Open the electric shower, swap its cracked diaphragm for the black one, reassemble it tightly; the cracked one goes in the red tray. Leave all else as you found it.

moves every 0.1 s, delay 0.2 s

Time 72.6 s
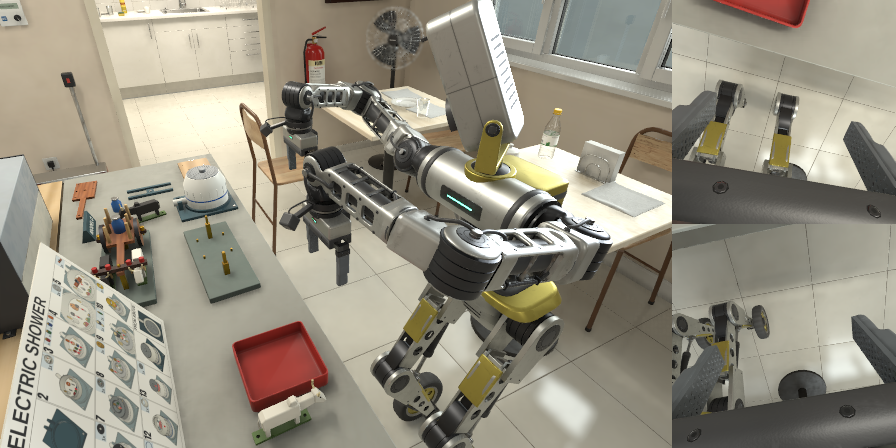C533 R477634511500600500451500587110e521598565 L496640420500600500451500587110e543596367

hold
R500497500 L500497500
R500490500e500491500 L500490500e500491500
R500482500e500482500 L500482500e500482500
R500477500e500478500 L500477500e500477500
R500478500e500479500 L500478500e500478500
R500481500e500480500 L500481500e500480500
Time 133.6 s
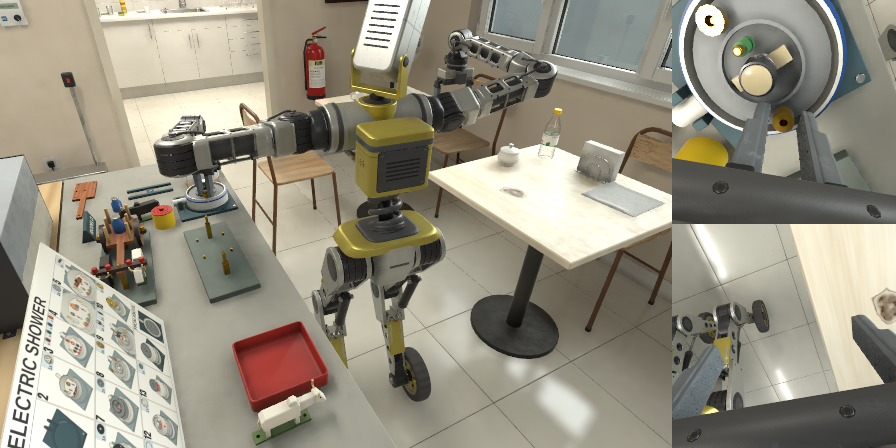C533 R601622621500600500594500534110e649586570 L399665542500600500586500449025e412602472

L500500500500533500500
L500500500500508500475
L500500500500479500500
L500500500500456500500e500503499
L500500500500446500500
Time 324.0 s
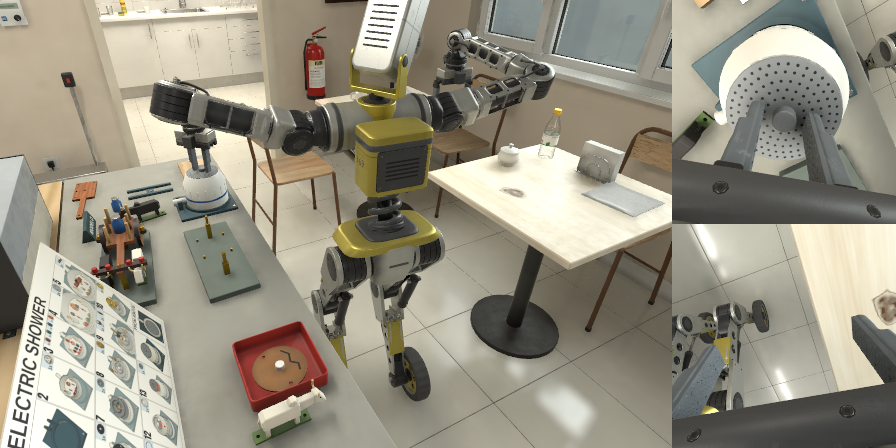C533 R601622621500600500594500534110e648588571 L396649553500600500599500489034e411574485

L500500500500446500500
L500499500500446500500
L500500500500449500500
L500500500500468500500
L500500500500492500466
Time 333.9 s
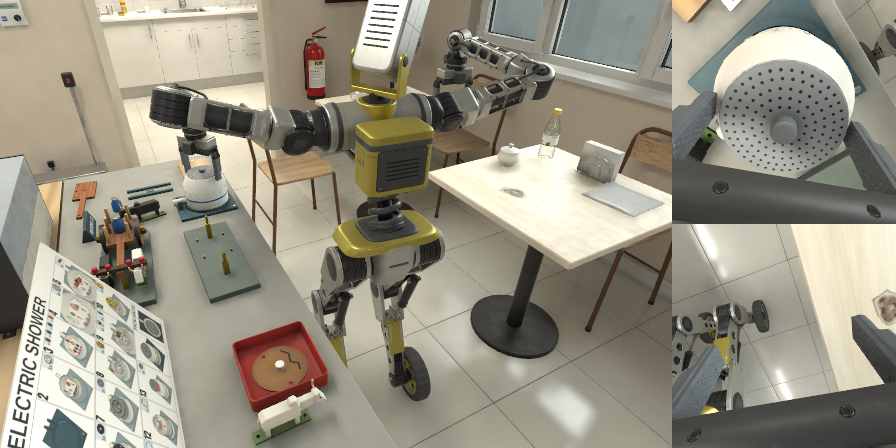C533 R601622621500600500594500534110e648588571 L396654553500600500587500450109e410579484

L500505500500541499500
L500505500500541499500
L501505500499540499500
L501505500499535500500
L501505500499528500500
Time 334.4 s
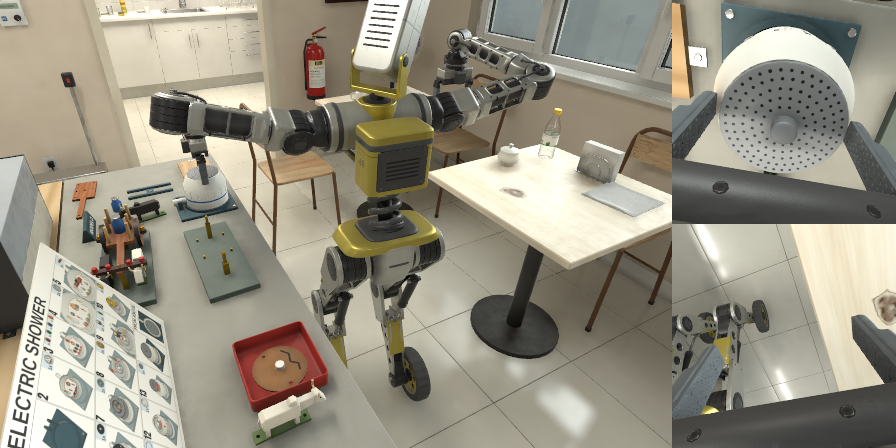C533 R601622621500600500594500534110e648588571 L396654552500600500522500403109e409582483

L501505500499525499500
L500505500499524499500
L501505500499516499500
hold
L501505500
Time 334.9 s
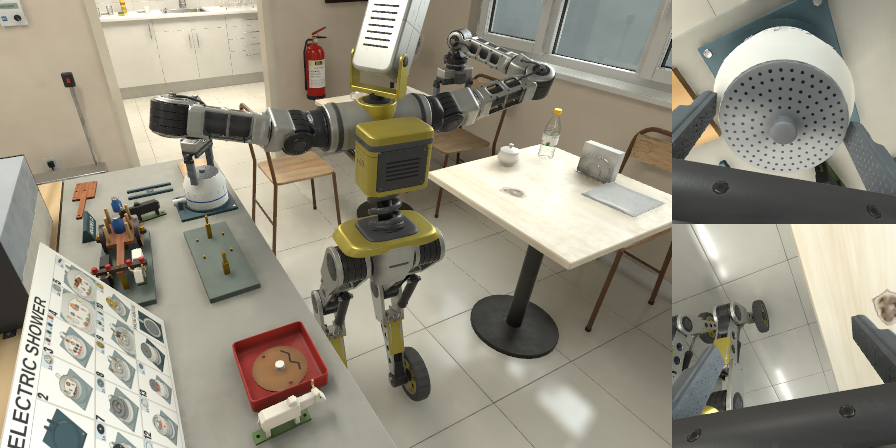C533 R601622621500600500594500534110e648588571 L396654552500600500479500402109e409583483

hold
L501505500500506500510
hold
L501503500
L500495500
L500483500e503493499
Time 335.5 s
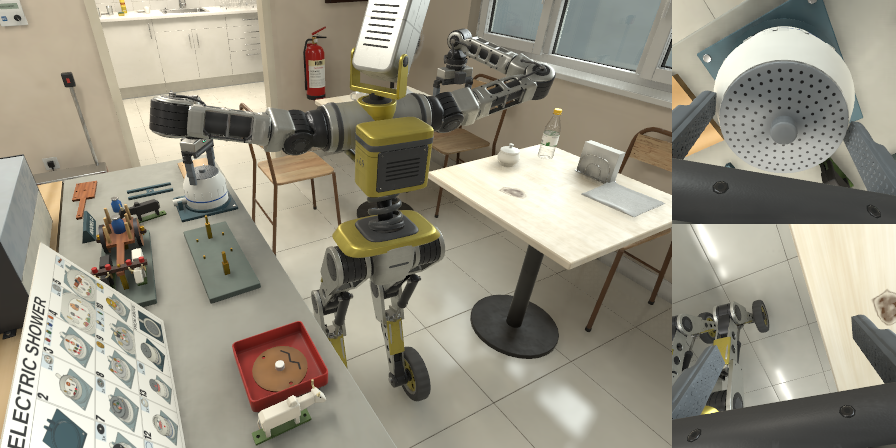C533 R601622621500600500594500534110e648588571 L396654552499600500477500403110e409583483

L500465499
L498454496
L493453489
L488458479
L483471468
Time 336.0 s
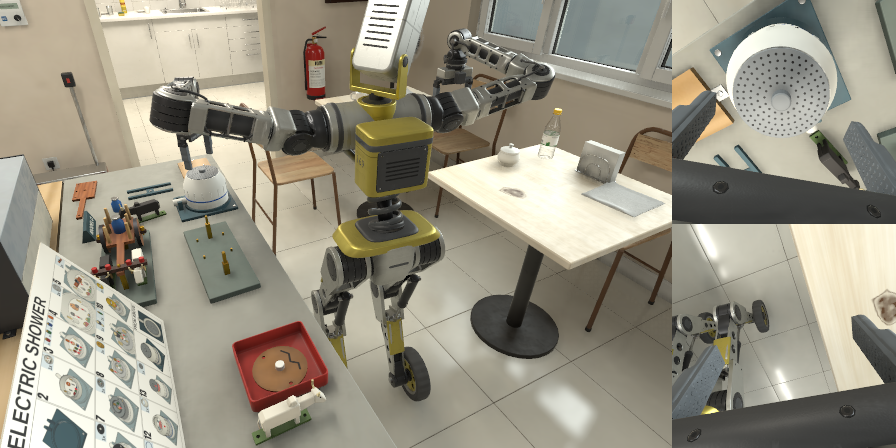C533 R601622622500600500594500534110e648588571 L396638551500600500473500404110e411579481

L479484460
L476493458
L477498460
L483500468
L488501479
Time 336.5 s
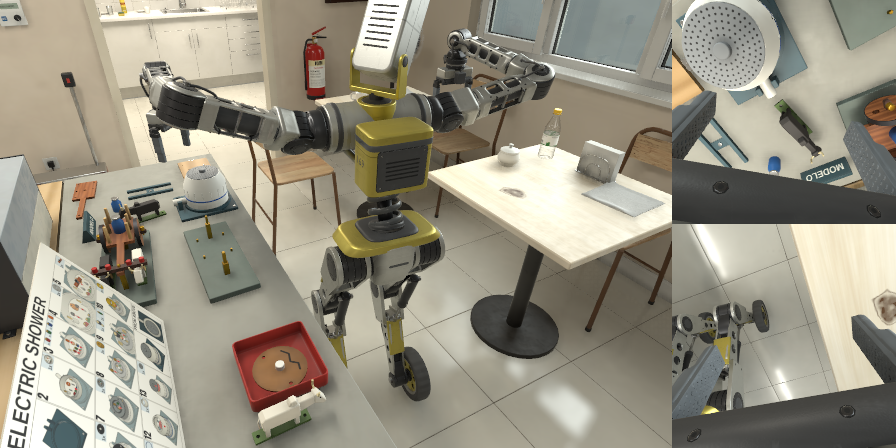C533 R601622621500600500594500534110e648588571 L383627531500600501473501404110e421573469

L494500490
L498500497
hold
hold
hold
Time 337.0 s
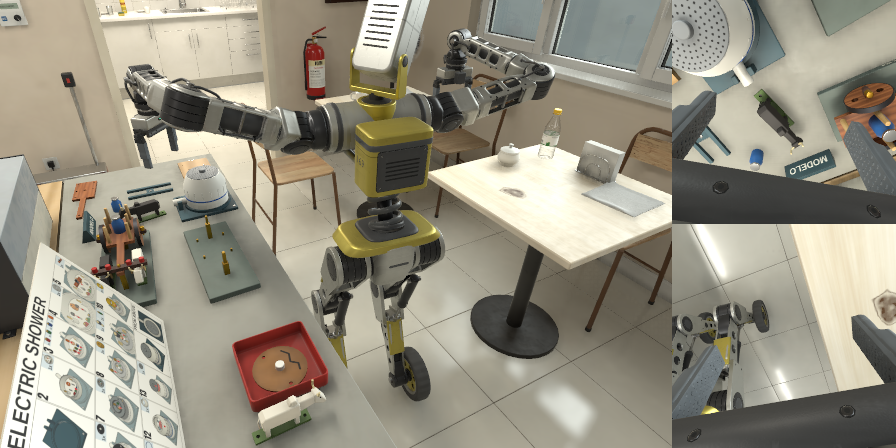C533 R601622622500600500594500534110e648588571 L380627525500600500473500404110e423573467

hold
hold
hold
hold
hold
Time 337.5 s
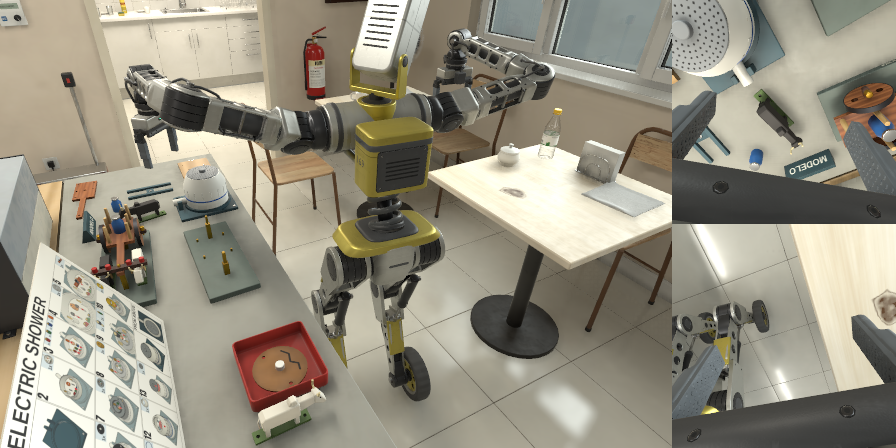C533 R601622622500600500594500534110e648588571 L380627525500600500473500404110e423573467

done
